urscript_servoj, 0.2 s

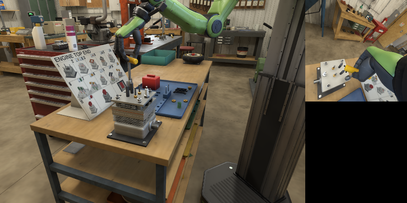R joints 32 0 85 -83 2, 637 -153 1098, -4 2 -100, 100 -2 -4, 14, tips 13 31 123, 17 59 124, 3 62 126, -12 64 121. Torso joints 924. Base. Camera 867 502 1240, -40 -82 -42, -90 44 -1
servoj([0.5574, -0.0005, 1.4871, -1.4434, 0.0304])
rq_move(218)
set_thumb([0.013, 0.031, 0.123])
set_index([0.017, 0.059, 0.124])
set_middle([0.003, 0.062, 0.126])
set_ring([-0.012, 0.064, 0.121])
set_torso([0.924])
set_base([0.000, 0.000, 0.0000])

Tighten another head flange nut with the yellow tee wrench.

servoj([0.5459, 0.0070, 1.5005, -1.4334, 0.1130])
rq_move(255)
set_thumb([0.019, 0.059, 0.112])
set_index([0.020, 0.047, 0.119])
set_middle([0.004, 0.049, 0.120])
set_ring([-0.012, 0.061, 0.120])
set_base([0.000, 0.000, -0.0003])
